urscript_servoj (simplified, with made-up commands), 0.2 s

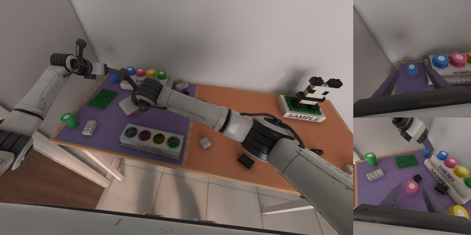R joints 62 -8 -75 73 -143 58 28, 533 244 74, 45 54 -71, 77 -63 1, 68. L joints 47 37 -25 64 -137 51 2, 742 422 85, 77 -1 -64, -2 -100 0, 90. Torso joints 300. Base. Camera 145 7 502, 62 6 -78, 10 -100 0
right: servoj([1.0805, -0.1369, -1.3062, 1.2710, -2.4873, 1.0040, 0.4918])
right: rq_move(119)
left: servoj([0.8182, 0.6512, -0.4376, 1.1164, -2.3901, 0.8929, 0.0273])
left: rq_move(76)
set_torso([0.300])
set_base([0.000, 0.000, 0.0000])

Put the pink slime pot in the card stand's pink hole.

right: servoj([1.0719, -0.1811, -1.3153, 1.1729, -2.4878, 0.9480, 0.4639])
set_base([0.000, 0.000, 0.0002])
